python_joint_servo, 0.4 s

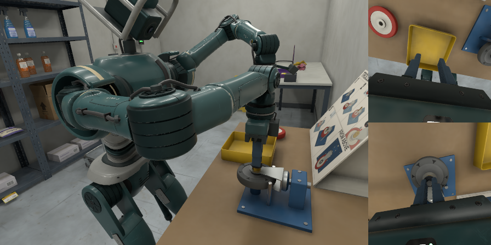R joints 95 23 -90 100 -85 91 76, 428 -46 112, -1 0 -100, -1 100 0, 12. L joints 134 42 -126 113 -61 76 -123, 403 187 175, -1 1 -100, 0 -100 -1, 40. Torso joints 372. Base. Camera 500 -570 419, -44 83 -35, 89 44 -7
right.servo_j([1.658, 0.404, -1.571, 1.744, -1.479, 1.596, 1.328])
right.gripper.move(0.012)
left.servo_j([2.343, 0.728, -2.201, 1.973, -1.071, 1.331, -2.142])
left.gripper.move(0.040)
torso.move(0.372)
base.move(0.000, 0.000, 0.000)

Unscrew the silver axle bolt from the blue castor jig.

right.servo_j([1.635, 0.404, -1.544, 1.748, -1.501, 1.619, 0.479])
right.gripper.move(0.000)
